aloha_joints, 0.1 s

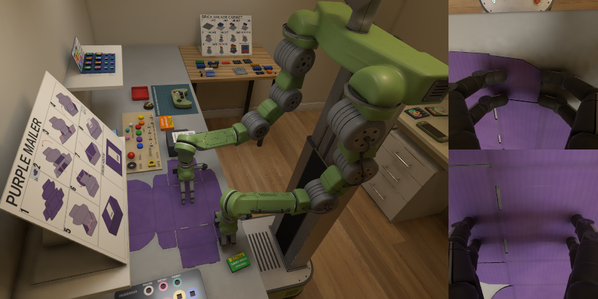R joints -13 -5 38 62 142 116 65, 482 -101 794, 1 0 -100, 0 100 0, 126, tips 19 -75 146, 18 74 146, -18 74 147, -18 -75 146. L joints -5 -25 31 91 149 118 56, 367 136 782, 0 -15 -99, 0 99 -15, 40, tips 18 28 131, 18 -28 130, -18 -28 130, -18 28 130. Torso joints 760. Base. Camera 607 677 1767, -25 -69 -68, -96 24 11
[-0.080, -0.438, 0.539, 1.586, 2.602, 2.058, 0.973, 0.32, 0.018, 0.028, 0.131, 0.018, -0.028, 0.130, -0.018, -0.028, 0.130, -0.018, 0.028, 0.130, -0.234, -0.087, 0.658, 1.078, 2.471, 2.017, 1.132, 1.00, 0.019, -0.075, 0.146, 0.018, 0.074, 0.146, -0.018, 0.074, 0.147, -0.018, -0.075, 0.146, 0.760, 0.000, 0.000, 0.000]

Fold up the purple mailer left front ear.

[-0.102, -0.432, 0.536, 1.584, 2.603, 2.055, 0.994, 0.32, 0.018, 0.028, 0.130, 0.018, -0.028, 0.131, -0.018, -0.028, 0.131, -0.018, 0.028, 0.131, -0.234, -0.077, 0.636, 1.064, 2.481, 1.990, 1.148, 1.00, 0.018, -0.074, 0.147, 0.018, 0.074, 0.147, -0.018, 0.074, 0.147, -0.018, -0.074, 0.147, 0.759, 0.000, 0.000, 0.000]
